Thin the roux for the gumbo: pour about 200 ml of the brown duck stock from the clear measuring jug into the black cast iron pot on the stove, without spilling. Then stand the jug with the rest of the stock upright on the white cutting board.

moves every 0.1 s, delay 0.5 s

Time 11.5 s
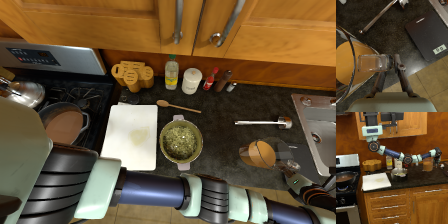C568 R618629241529581551583505445010e527595226 E596568

B466467499
B463464500
B459460500
B456457499
B454455499
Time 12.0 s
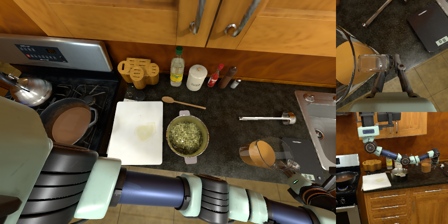C568 R618629241529581552583505445010e527595226 E596568

B452453500
B450452500
B450452499
B450452499
B450450499
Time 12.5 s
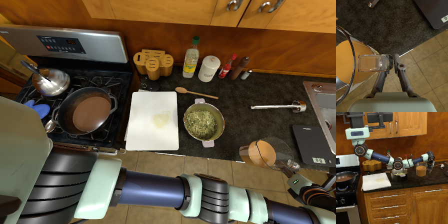C568 R618629241529581551583505445010e527595226 E596568

B451452499
B453454500
B454456500
B457458500
B461462499
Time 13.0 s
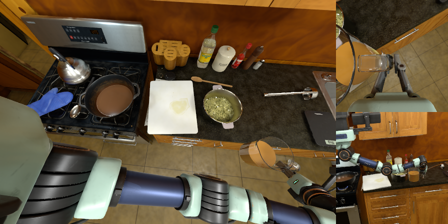C568 R618629241529581552583505445010e530595229 E596568

B464465499
B469470499
B474475500
B479479500
B484484500
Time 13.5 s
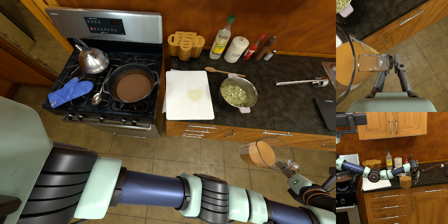C568 R618629241529581552583505445010e530595228 E596568

B489490500
B495495500
hold
hold
hold
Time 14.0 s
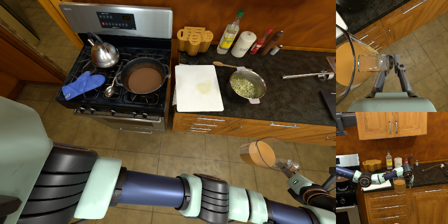C568 R618629241529581552583505445010e528595227 E596568

hold
R499497505
R498495511501499502500
R497493520501498502500
R496491528502498502500
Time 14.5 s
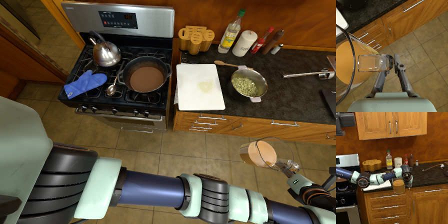C568 R618629241529581552583505445010e527595226 E596568

R492490539502497502500
R490489545502496502500
R488487551502495502500
R486486552502494502500
R484487552501494502500
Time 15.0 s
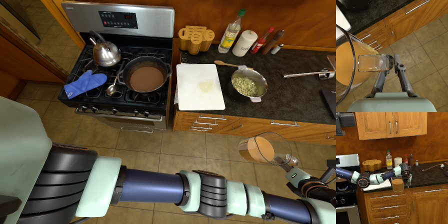C568 R617627248528581552584505446010e527596229 E596568

R483488551501494502500
R481488550502493502500
R479488549502493503500
R478488549502493502500
R476488549501492502500
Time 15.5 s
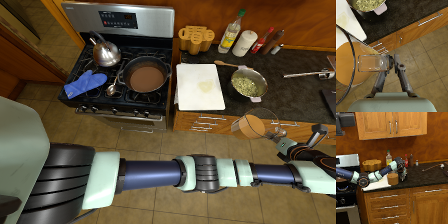C568 R612622271524581554588506453010e525601241 E596568

R474490548501492502500
R473490547502492502500
R470490546502492503500
R469490545501492503500
R468490544501492501500
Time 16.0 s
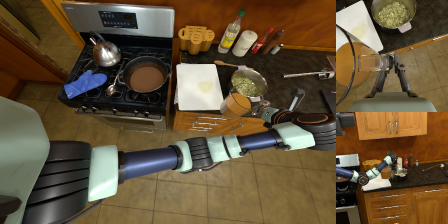C568 R599616302517580557593505465010e523604255 E596568

R466491543501492500500
R464492541500492499500
R463492539500492497500
R461493539500492495500
R460493538500492495500
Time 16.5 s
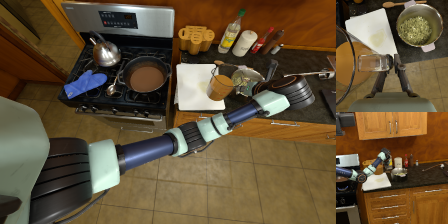C568 R584612327509580559598505479010e519605268 E596568

R459493537501493494500
R458494534501493493500
R456495532501493494500
R456495531501493494500
R454495530501494494500
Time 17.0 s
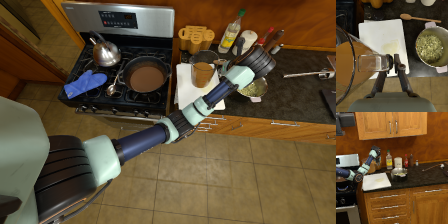C568 R563609349509580559600494493010e509609280 E596568

R453496529501494495500
R454496527501494497500
R455497524500495498500
R462497520500496500500
R468498516500497501500
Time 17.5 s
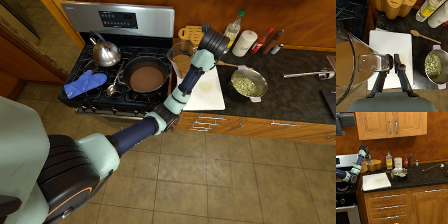C568 R542607366515578561598478504010e495614291 E596568

R479498510500498502500
R486498506
R495497502500499502500
hold
R500498500
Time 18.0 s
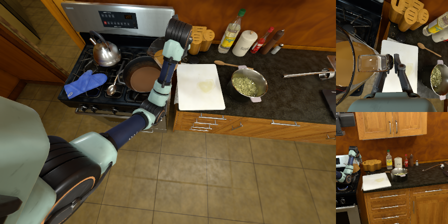C568 R517606381517576563594468513010e481617298 E596568

hold
R500498500499500502500
hold
R500496500500500500500
R499492500500500496500
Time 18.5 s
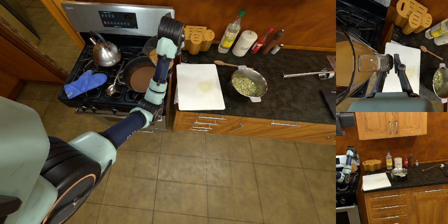C568 R511606383516576563593468515010e478617299 E596568

R498489500500500492500
R498487500502500490500
R497487500503500489500
R496489500502500489500
R496491500501500492500
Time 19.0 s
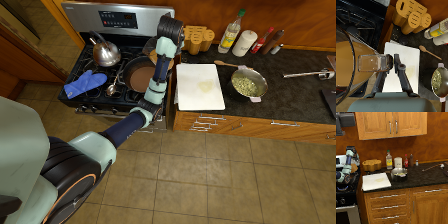C568 R512605383519576562592465515010e478617300 E596568

R497493499501500494500
R497494500501500495500
R496495500501500496500
R496495500501500497500
R496496499501500496500
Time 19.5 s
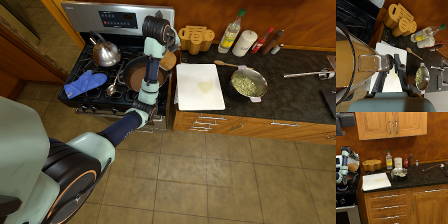C568 R510600383536567565581444514010e472619300 E596568

R496496499501500496500
R496496499501500496500
R497496500501500497500
R496497500501500497500
R497497500501500497500
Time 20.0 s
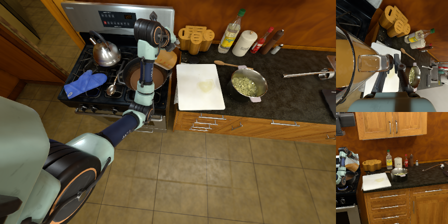C568 R508598383543562566574434513010e468621299 E596568

R496497499501500497500
R496496499501500497500
R496497500500500497500
R497498500500500498500
R497498500501500498500
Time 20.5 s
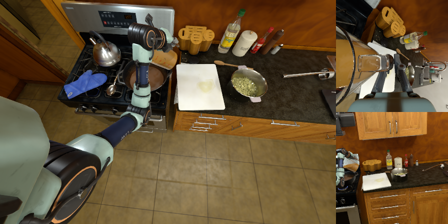C568 R507597383549556567567427511010e465623297 E596568

R497498500501500498500
R497498500500499499500
R498498500500500499500
R499498499501500499500
R498498499501500499500
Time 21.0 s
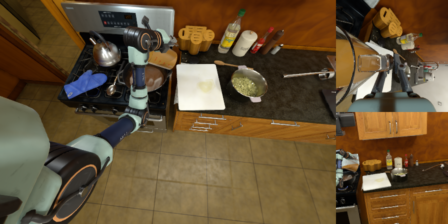C568 R505596382553551567562422510010e462625296 E596568

hold
hold
hold
hold
R500499501500500500500
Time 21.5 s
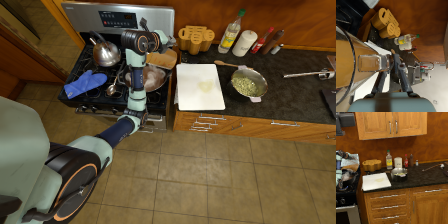C568 R504596382556548568558419509010e461626294 E596568

hold
hold
hold
hold
hold
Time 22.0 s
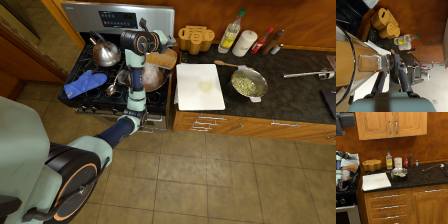C568 R504596382556547568557419509010e460627294 E596568

hold
hold
hold
hold
hold
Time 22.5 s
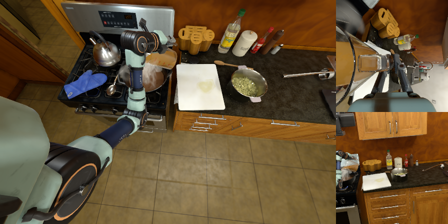C568 R504596382556547568557418509010e460627294 E596568

R501499500500500503500
R503499500499500505500
R506500501498500508500
R509501502498500511500
R511503502498500514500
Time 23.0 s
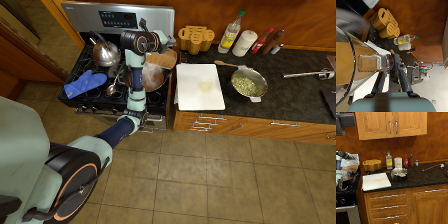C568 R504596382556547568557418509010e460627294 E596568

R511505502498500517500
R510507502497500518500
R509509501497500518500
R506509500497500517500
R504509500497500514500
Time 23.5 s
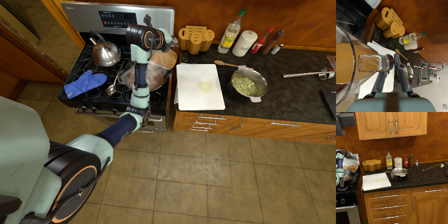C568 R506597383549556567568428512010e464624297 E596568

R502507501498500512500
R501506500499501509500
R501504500499500507500
R501503500499500506500
R500501500499500505500
